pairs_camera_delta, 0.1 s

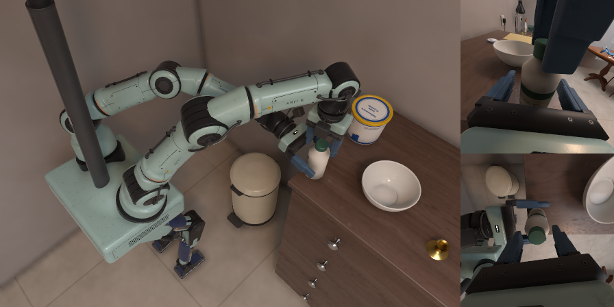R 242 -24 942, 4 57 82, 81 46 -36, 60. L 254 26 997, 67 68 -29, -74 57 -37, 85. Camera 1855, -4 -57 -82

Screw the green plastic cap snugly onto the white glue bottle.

R: position x=+1 y=+1 z=+0 rotation rx=+0.0 ry=+0.4 rz=+0.5 grip=+5 | L: position x=+1 y=-1 z=+0 rotation rx=+0.0 ry=-0.2 rz=-0.4 grip=+6
